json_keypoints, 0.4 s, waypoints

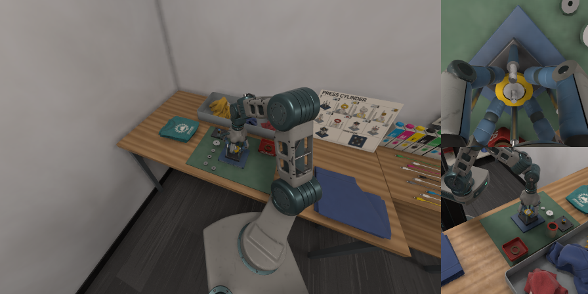R 534 -31 85, 0 0 -100, 84 -55 0, 42, tips 0 -31 157, 30 0 157, 0 30 158, -31 0 158. Base. Camera 16 149 733, 64 -12 -76, -18 -98 0
{"arm": {"points": [534.3, -30.4, 205.1, 508.3, -13.6, 85.1, 560.3, -47.5, 85.1], "thumb": [0.0, -30.9, 157.4], "index": [30.4, 0.0, 157.3], "middle": [0.0, 30.2, 158.0], "ring": [-30.9, 0.0, 157.6]}, "base": [0.0, 0.0, 0.000]}

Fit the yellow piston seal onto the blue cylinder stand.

{"arm": {"points": [534.3, -30.5, 204.9, 502.8, -10.0, 84.9, 565.9, -51.1, 85.0], "thumb": [0.0, -36.7, 157.5], "index": [36.7, 0.0, 157.4], "middle": [0.0, 37.5, 158.1], "ring": [-36.7, 0.0, 157.8]}, "base": [0.6, 0.0, 0.000]}
